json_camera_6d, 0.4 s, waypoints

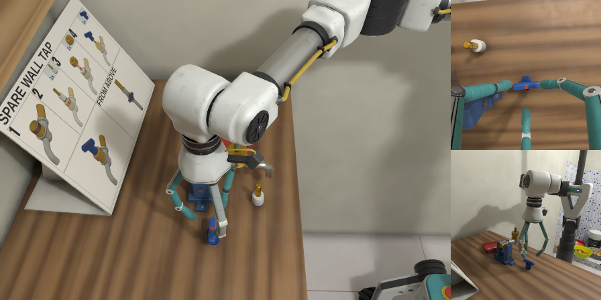R -27 124 829, 4 67 74, -61 60 -51, 54, tips 0 -33 200, 29 17 199, -28 17 200. Base. Camera 777, -4 -67 -74
{"arm": {"position": [-0.027, 0.124, 0.829], "rotation": [0.789, 0.434, -0.434, -0.613, 0.600, -0.514], "gripper": 0.054, "thumb": [0.000, -0.033, 0.200], "index": [0.029, 0.017, 0.199], "middle": [-0.028, 0.017, 0.200]}, "base": [0.000, 0.000, 0.000]}

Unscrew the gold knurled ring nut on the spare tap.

{"arm": {"position": [-0.019, 0.051, 0.788], "rotation": [0.428, 0.659, -0.619, -0.903, 0.338, -0.265], "gripper": 0.054, "thumb": [0.000, -0.033, 0.199], "index": [0.029, 0.017, 0.199], "middle": [-0.029, 0.016, 0.200]}, "base": [0.000, 0.000, 0.000]}
